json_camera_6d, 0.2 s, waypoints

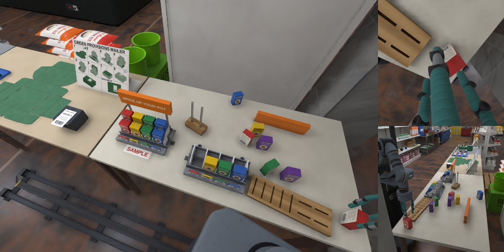R 640 332 625, -1 60 80, 57 -65 49, 62. Base. Camera 816, 0 -59 -81
{"arm": {"position": [0.640, 0.332, 0.625], "rotation": [-0.819, -0.468, 0.332, 0.573, -0.653, 0.494], "gripper": 0.062}, "base": [0.000, 0.000, 0.000]}

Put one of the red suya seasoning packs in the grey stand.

{"arm": {"position": [0.658, 0.339, 0.624], "rotation": [-0.803, -0.478, 0.355, 0.596, -0.646, 0.477], "gripper": 0.062}, "base": [0.000, 0.000, 0.000]}
